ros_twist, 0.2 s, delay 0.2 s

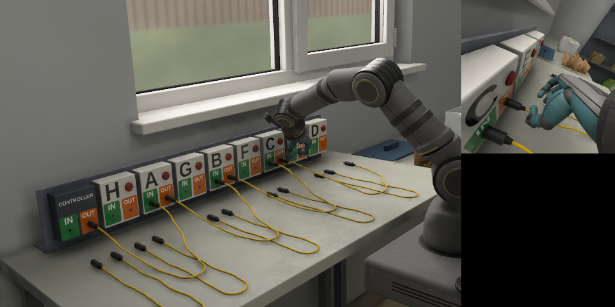R 588 -92 65, 41 -6 -91, -13 -99 0, 12, tips 14 22 90, 14 57 92, 5 37 62. Base. Camera -387 1073 487, 71 -66 -25, -69 -72 -6

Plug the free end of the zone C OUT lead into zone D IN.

twist: {linear: {x: -0.086, y: -0.220, z: -0.005}, angular: {x: 0.00, y: -0.02, z: 0.01}}
gripper: {position: 0.011}
thumb: {thumb_x: 0.000, thumb_y: 0.000, thumb_z: 0.000}
index: {index_x: 0.000, index_y: 0.000, index_z: 0.000}
middle: {middle_x: 0.000, middle_y: 0.000, middle_z: 0.000}
cmd_vel: {linear: {x: 0.000, y: 0.000}, angular: {z: 0.00}}
